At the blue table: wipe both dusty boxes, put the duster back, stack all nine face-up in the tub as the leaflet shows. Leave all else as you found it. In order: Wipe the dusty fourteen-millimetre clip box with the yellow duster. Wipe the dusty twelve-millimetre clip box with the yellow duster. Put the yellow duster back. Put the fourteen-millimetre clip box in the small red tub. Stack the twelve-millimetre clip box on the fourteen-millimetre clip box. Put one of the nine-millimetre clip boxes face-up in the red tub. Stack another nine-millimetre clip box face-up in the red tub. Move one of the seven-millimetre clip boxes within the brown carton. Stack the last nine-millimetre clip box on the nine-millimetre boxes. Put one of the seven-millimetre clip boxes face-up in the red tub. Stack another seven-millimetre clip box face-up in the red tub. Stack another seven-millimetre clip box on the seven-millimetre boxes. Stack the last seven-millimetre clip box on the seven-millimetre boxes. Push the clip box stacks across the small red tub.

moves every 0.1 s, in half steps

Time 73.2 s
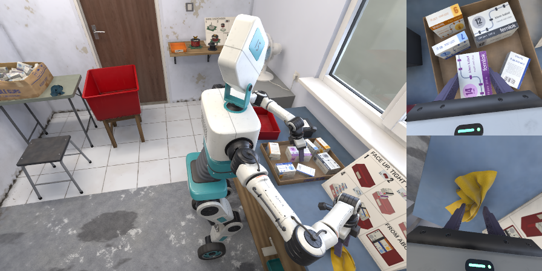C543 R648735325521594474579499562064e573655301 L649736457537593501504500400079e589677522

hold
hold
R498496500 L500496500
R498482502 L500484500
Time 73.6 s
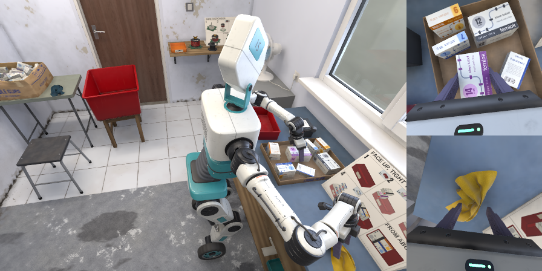C543 R648735325521594474579500562075e573655301 L649735457536593501504500400078e589677523

R496458504 L500464500
R492430506 L500438500
R490410508e494478496 L498422502
R490404510 L496420510
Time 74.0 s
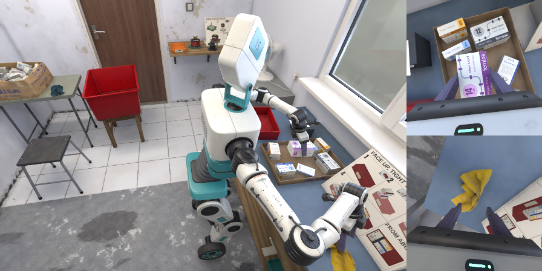C543 R646718326522594474579499562075e571652301 L649721457537593501504500400078e591672523

R492416510 L491434524
R494440506 L480458551
R496464504 L470478576
R498484502 L462490590
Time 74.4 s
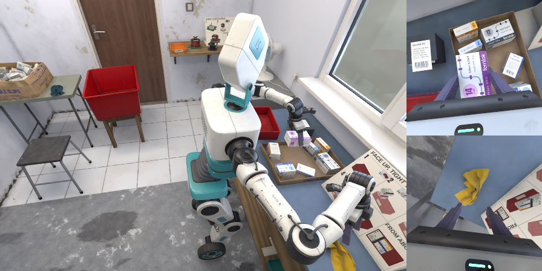C543 R645706328522594474579499562075e571650301 L644714471537593501504500400078e587667533

L461496596
L461498596
L459498596500500502500
L459498598
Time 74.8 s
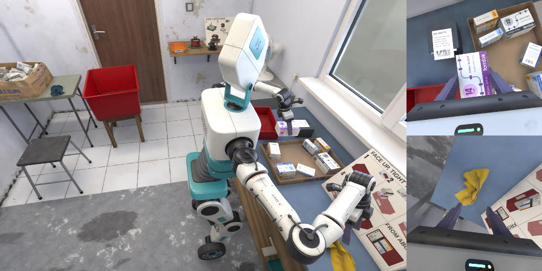C543 R645706328521594474579499562075e571650301 L635713492537593501503499400078e571666551

L461498598
L461498598
L461498598502502500500
R500500500 L461498598
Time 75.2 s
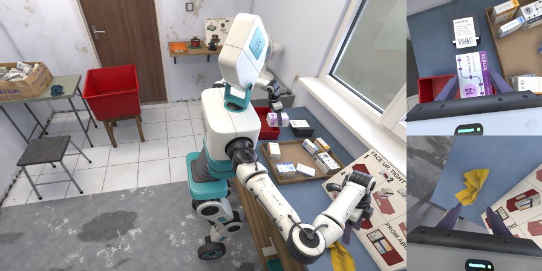C543 R645706328521594474579499562075e571650301 L626713514537593501502500400078e550663563

L459498598500500502500
L459496598
L461496596
L462496592
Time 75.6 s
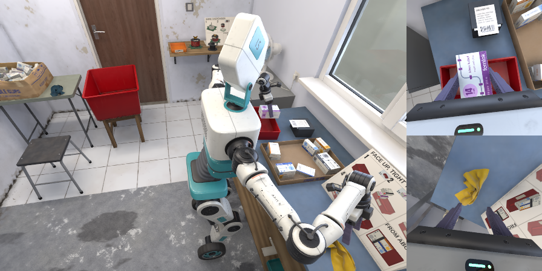C543 R645706328521594474579499562075e571650301 L617713536536593500502499400078e528655569

L466498582502500500500
L477498557
L486498533
L495498514
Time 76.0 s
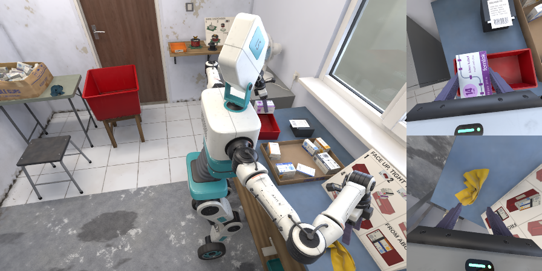C543 R645706328521594474579499562075e571650301 L612713547536593501502500400078e516650569

hold
hold
L500502500
L500506500500502500500
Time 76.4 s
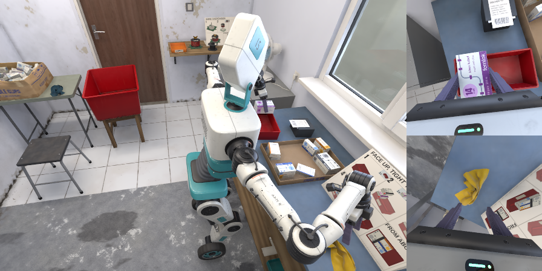C543 R645706328521594474579499562075e571650301 L613713547536593501502500400078e516650569

L500514500
L500520498498502498500
L502528498
L500536500
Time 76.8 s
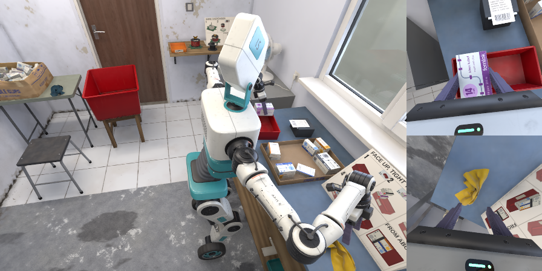C543 R645706328521594474579499562075e571650301 L613719547537593500501499400078e516650569

L500546500
L500550500
L498550500
L498546500
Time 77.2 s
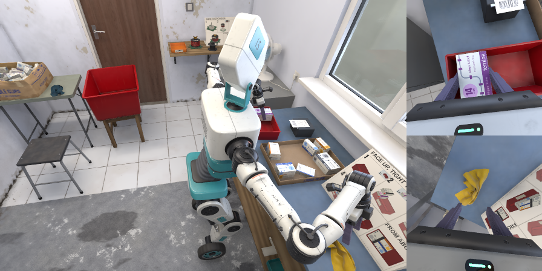C543 R645706328521594474579499562075e571650301 L613730547537593500501499400078e517652569

L500536500
L500524498
L500512498
L500506500
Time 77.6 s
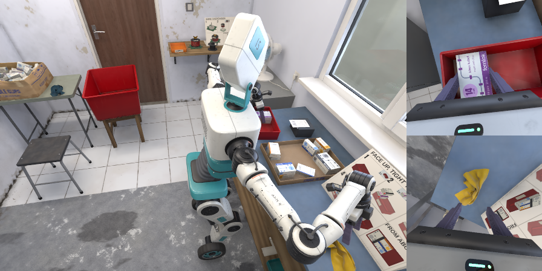C543 R645706328521594474579499562075e571650301 L613735547537593500501499400078e519654569

hold
hold
L500502500500500500510
hold
hold
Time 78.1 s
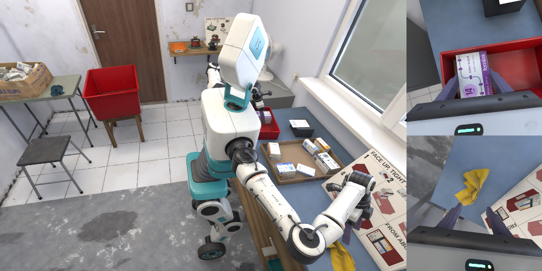C543 R645706328521594474579499562075e571650301 L613736547537593500501500400078e519654569

hold
hold
hold
L498492500
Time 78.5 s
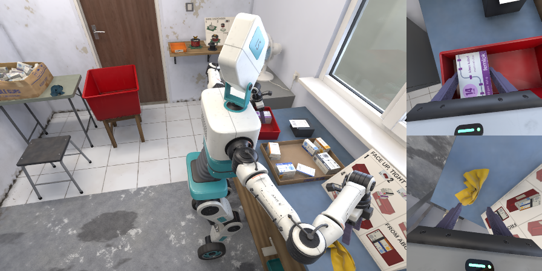C543 R645706328521594474579499562075e571650301 L613736547537593500501500400088e519654569

L498480500
L500460500
L502438500
L506426494500502500505
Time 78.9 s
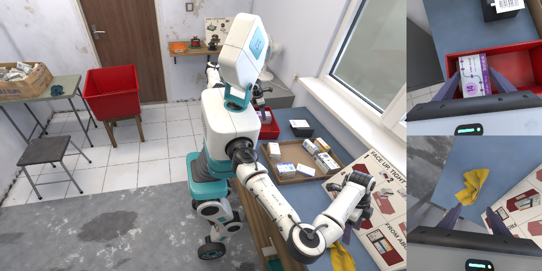C543 R645706328521594474579499562075e571650301 L613727547537593500501500400088e517652569

L509428486500506500500
L524440467498514498511
L545460442498524496500
L558476425498530496503
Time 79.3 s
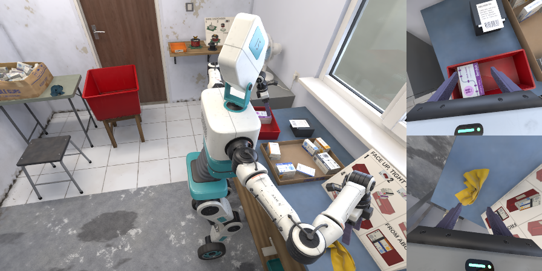C543 R645706328521594474579499562075e571650301 L619714540538592495490499401099e522654569

L564484417496534496500e582528494
L564488413496536496500
Re498496502 L564490413496536494500
L564498411496536494500
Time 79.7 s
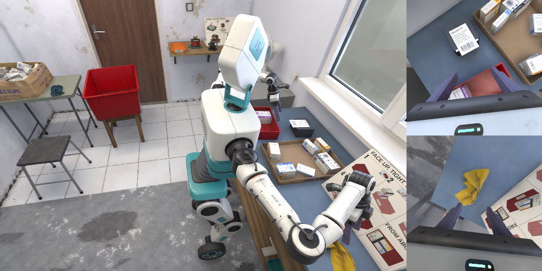C543 R645706328521594474579500562075e571650301 L633711520538591482463497407102e541660567

L564502413496536494500
L564502413496536494500
L564502413498536494500
L562502413498536494500
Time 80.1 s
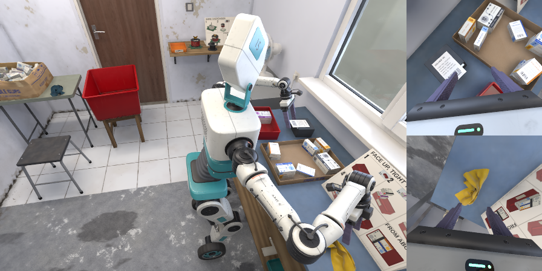C543 R645706328521594474579499562075e571650301 L647712501534589469438496421102e560665558

L562502415496536494500
L562504415496536494500
L562506415496536494500
L562510413496534492500
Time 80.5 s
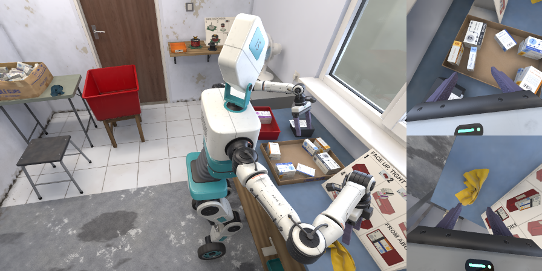C543 R645706328521594473579500562075e571650301 L661713481526587458418496442102e578667544

L562514415496534492500
L562516417496534494500
L560518421498534494500
L549518436498528494500
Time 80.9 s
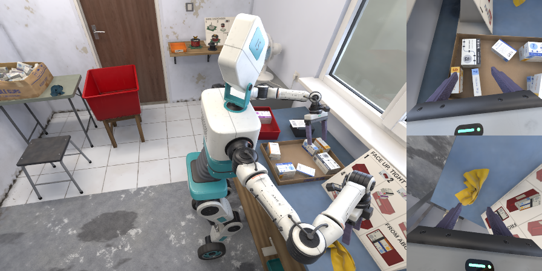C543 R645706328521594473579500562075e571650301 L673716465517585450407498464102e593667522

L534512456498518494500
L521506477500508496500
hold
hold
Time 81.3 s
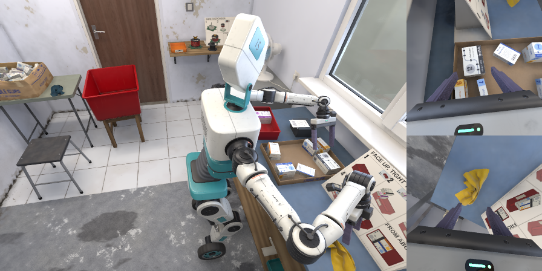C543 R645706328521594474579499562075e571650301 L679718456513584447403500476102e597664509

hold
hold
hold
L502508496
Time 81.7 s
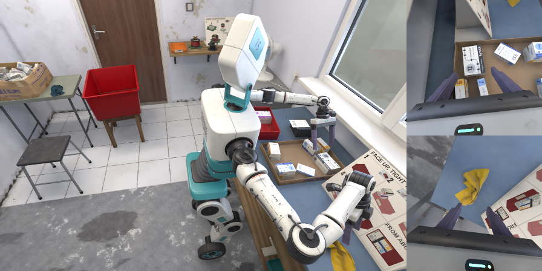C543 R645706328521594474579499562075e571650301 L679718456513584448403500475102e597664510

L502520490
L503534482
L507546476
L509550472
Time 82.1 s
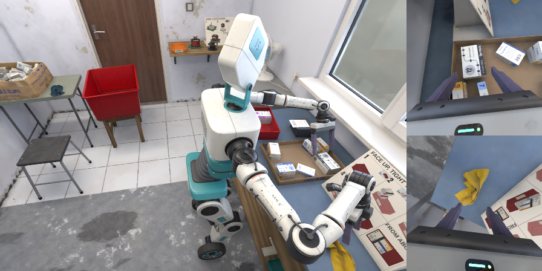C543 R645706328521594474579499562075e571650301 L680725452513584447403500475102e598667505

L509548472
L507540476
L505530480
L503518488
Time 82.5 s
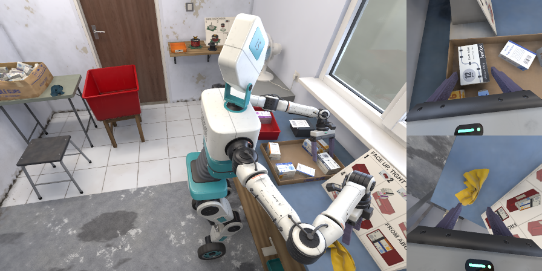C543 R645706328521594474579499562075e571650301 L681733447513584447403500475102e599668495

L504510494
hold
hold
L500500500
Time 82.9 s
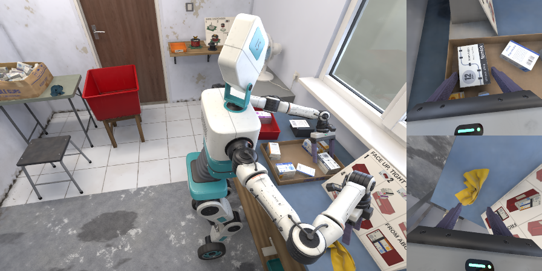C543 R645706328521594474579499562075e571650301 L681735446513584447403500475102e599667492

hold
hold
L500500500500500500467
hold
hold
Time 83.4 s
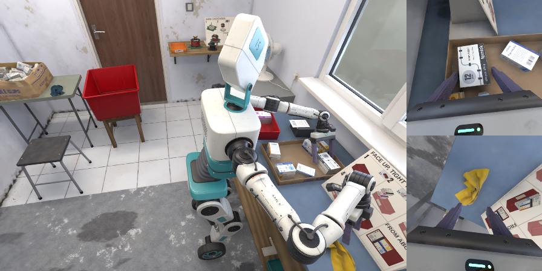C543 R645706328521594474579499562075e571650301 L681735446513584448403500475101e599668492

hold
hold
hold
R500500502 L500498500
R497502514502502502500 L500488500
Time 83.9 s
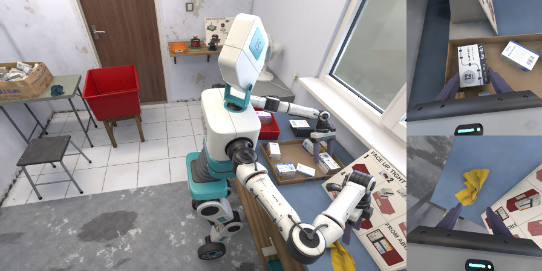C543 R645706328521594474579499562075e571650301 L681735446513584448403500475078e599668492

R491502530504506502500 L500472500
R485504555508510502500 L500446502
R478508577512512503500 L498424502498500500500
R474508587514514503500 L494420508498498500500
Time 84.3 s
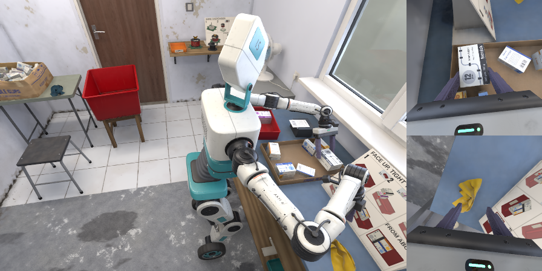C543 R642707339518596478583497556075e576650303 L681724446514584448403500475078e599665498

R474508591514514503497 L487428517498494500500
R476508587512514505500 L476452535498486500500
R478508579512514505500 L462476552498480500500
R478508579514512503500 L451490564498476500500
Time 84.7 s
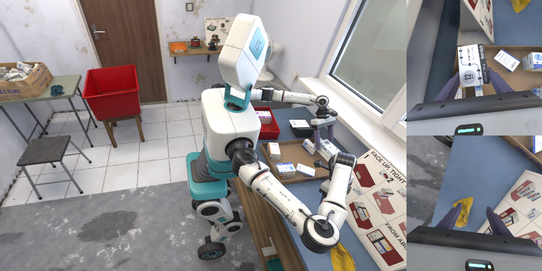C543 R637709359513598485589495546072e584650308 L676714454520584450406501465078e595665518

R476508587514514503500 L442494575498472500500
R474508593514516503500 L434496581498470502500
R475508595514514503500 L432500583498470502500
R474508593516514505500 L434500585498468502500
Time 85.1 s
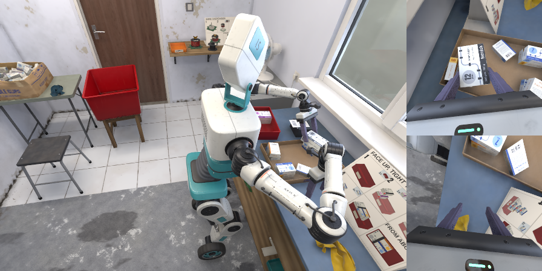C543 R631711379509599494593493535072e593652315 L662713472531584455417501444078e579668542

R474508593516516505500 L436498585498468502500
R474508593514516503500e538480540 L434498587498468502500e456498538
R474508593514514503500e536478542 L434498587500468500500e409490562
R474506593514514505500e536496546 L432498589498468498500
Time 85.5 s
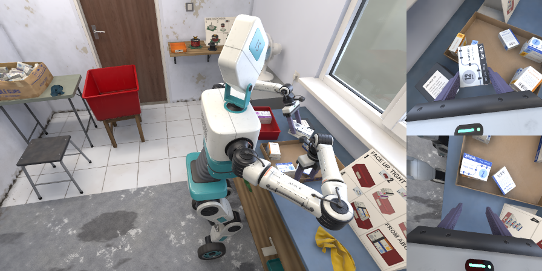C543 R626713400506600504597493523072e602650324 L648713491541584465434500425078e560668558

R475506595516514505500 L432498587498468500500
R476508593516516503497 L436498587500468502500
R476508593514516503497 L436498587500468500500
R477506595514514503500 L434498587500466500500
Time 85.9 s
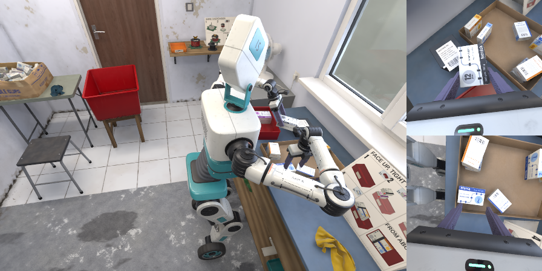C543 R620715421504599514599495510072e610653337 L633713511549584476456500410078e536661567

R475506595516514503497 L432498589500466500500
R474508593516516503500 L432500589500468500500
R476508593516516503500 L432500587500468502500
R476506591514514503500 L434500585500468502500
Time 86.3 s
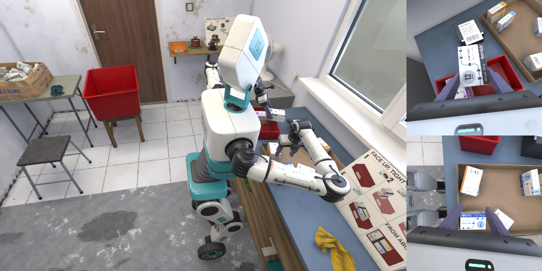C543 R615716442503597525600497498069e615656351 L618713531553584489480500402078e513650569

R478506587514514503500 L436498583500468500500
R482506573512512503500e509510552 L445498571500474500500
R488502551508508502500e508502534 L462498548500482500500e453480484
R493500528506504500500 L481500527500490500500e476492491
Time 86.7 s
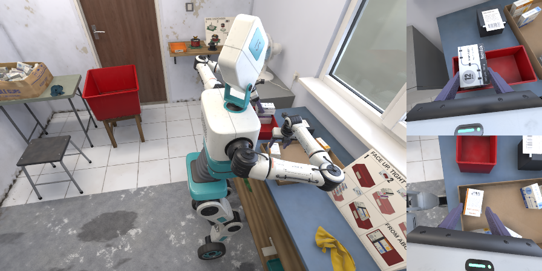C543 R611717458504595532599500489069e618658362 L606713546554584499500499400078e498641564

L492498510
L498498502
hold
hold
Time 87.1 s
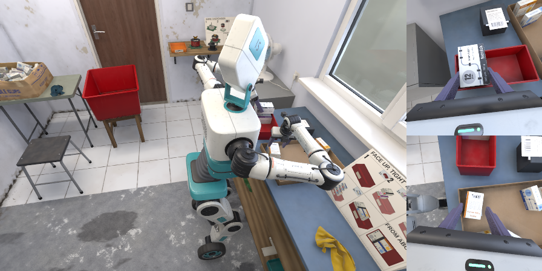C543 R610717459504594533599500488069e618658363 L605713547554584500501499400078e497640564

R500506502 L500502500
R500516506 L502506500
R501528512500500502500 L502514500502500500500
R501538516 L502522500
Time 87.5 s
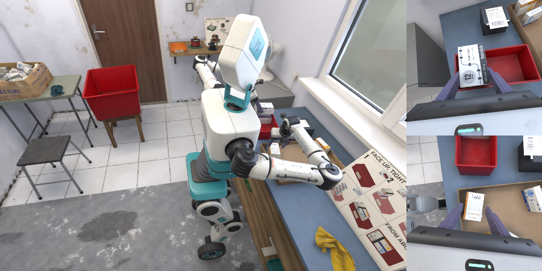C543 R610721461504594533599500488069e618660364 L605715547554584501502500400078e498640564

R501542516 L500526498
R501538514 L498524500
R500532510 L500518500
R500522508 L500512500
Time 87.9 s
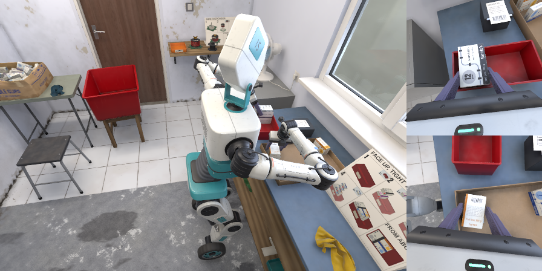C543 R611729464503594533599501488069e617665367 L606720547554584501501500400078e500641565

R498516504 L500508500
R500508502 L500504500
R502502502
hold
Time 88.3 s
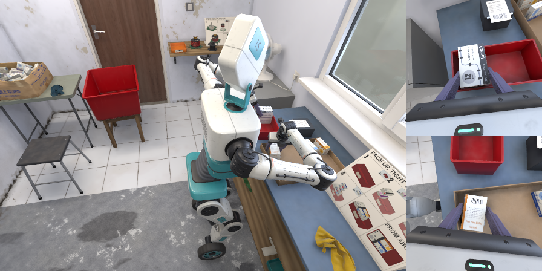C543 R611732465503594533599501488069e617666368 L606721547554584501501500400078e500641565

R500500500
hold
R500500500500500500480 L500500500500500500510
hold
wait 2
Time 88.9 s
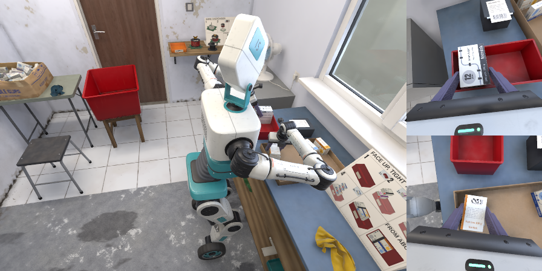C543 R611732465503594533599501488059e617666368 L606721547554584501501500400088e500641565

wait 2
R500498500
R500490500 L500488500
R500476500 L500472498
R502460500504500500500 L500452496498500500500
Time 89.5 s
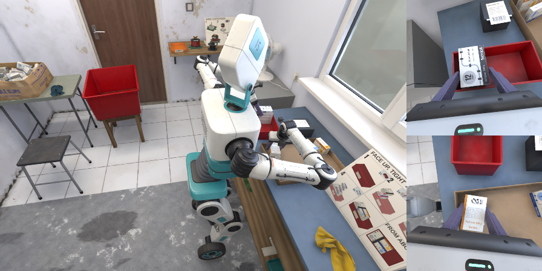C543 R611729465503594533599501488059e617665368 L606718547554584501501500400088e499641565

R504448502506500500500 L502440494496500502503
R508446506514500499500 L509444482486502503500
R514450507522498499500 L516456467476502503505
R518458509526498499500 L522466457470504503500
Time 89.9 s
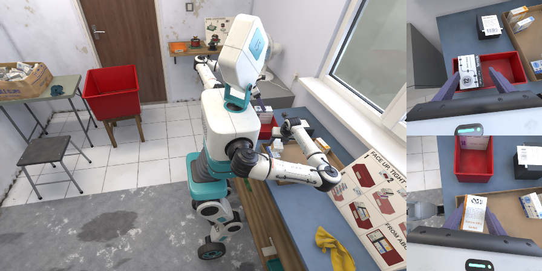C543 R613718466504590543599501489059e617663362 L607707543553585492501490401088e499641565

R521460511528498499500 L522472451466504504508
R523460513530498499500 L524474451464504504500
R521458511532498498500 L524474451464504502500
R521458511532498498500 L524474451464504502500
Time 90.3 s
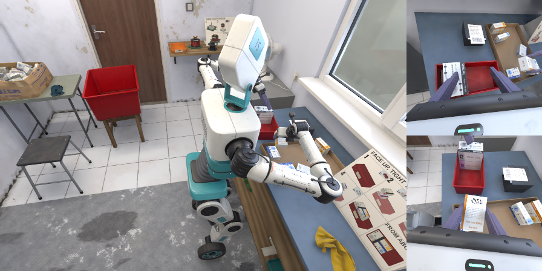C543 R617709468504578563600502491059e614666352 L613700532550580468498464407096e505645567

R521458511530498499500 L522472451464504504504
R523458511530498499500 L522472451462506504500
R522458509530498499500 L524472451462506504500
R520458509530498499500 L524472451464504504500
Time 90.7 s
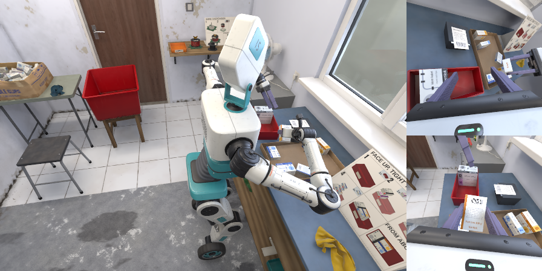C543 R622700471503561579600503493059e611671344 L618694521546569444496438421100e512649568

R520456509530498499500 L522472451464504504504
R520456509532498498500 L522472453464504504500
R520456507532500498500 L522470455464504504500
R522456507530500499500 L522468453464504504500
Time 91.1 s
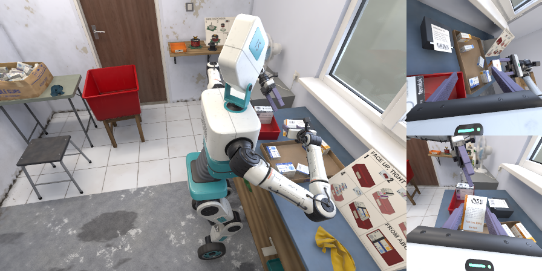C543 R627690473503541591600503495059e607676339 L623688510542552426497419441104e520653569

R520456507530498499500 L522468453464504502505
R520458507530498499500 L524468455464502502500
R520456507530498499500 L524468457464502504500
R520454505532498498500 L522468457464504504500
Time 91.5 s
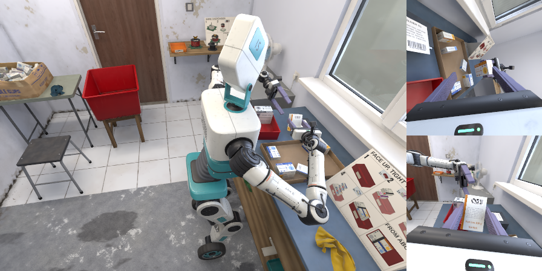C543 R631680474502519598600503498059e603684340 L628680500538530413498406466109e527658569

R520456505532498498500 L522468457464504504504
R520458505530498499500 L522466457464504504500
R520456505530500499500 L522466457464504504500e536522492
R520456503530500499500 L522468461466504504500e536526490
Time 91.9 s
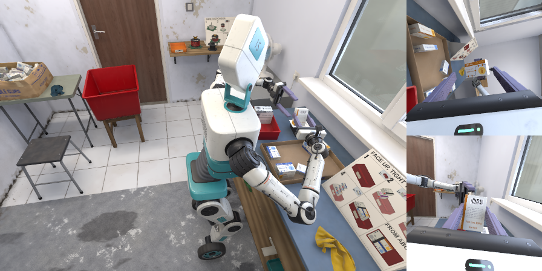C543 R636670475500496600600502500059e599696346 L633673490535506406500400493113e535663567

R518460501528498499500 L520470465468504502500e531530488
R514470501520498499500 L515480473476502501500
R508482502512500499500 L509488484484500501500
R502492500506502500500 L504492492
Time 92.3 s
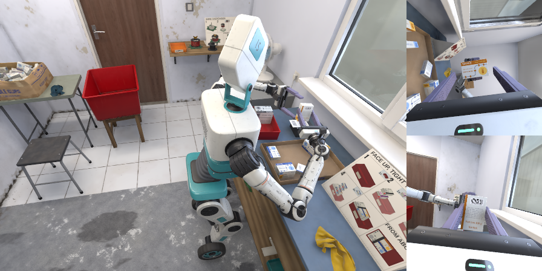C543 R639664475499480598600502501059e596703354 L636668484533489406502401512113e541669565

R500498500
hold
hold
hold
L502500494
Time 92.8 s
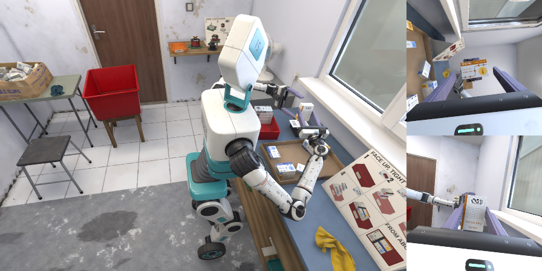C543 R639663475500479598600502500059e595704354 L636668484533488406502401513113e541669565

L503498486500502500500
L505496476
L506496468500502500500
L508494466
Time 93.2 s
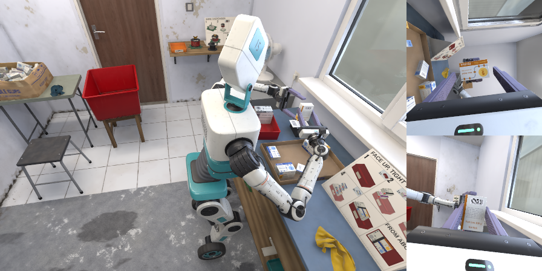C543 R639664475500479598600502500059e595704354 L637667479532488406502401513113e544670564

L511494469
L511496471
L509498472
L507498478
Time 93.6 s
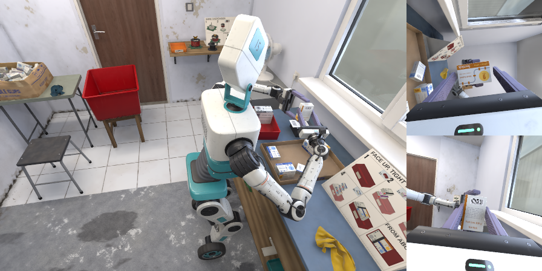C543 R639664475500479598600502500059e595704354 L640666472531488406502401513113e548671562

L503498488
hold
hold
L500500500500500500470
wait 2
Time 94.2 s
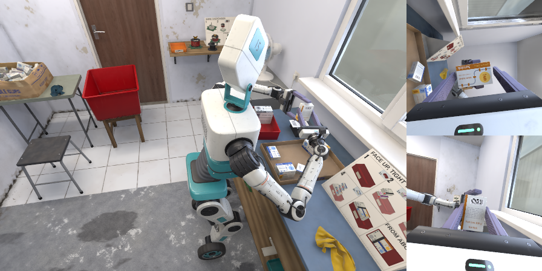C543 R639664475500479598600502500059e595704354 L640666471532488406502401513113e549672562

hold
hold
hold
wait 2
R500498500502498500519
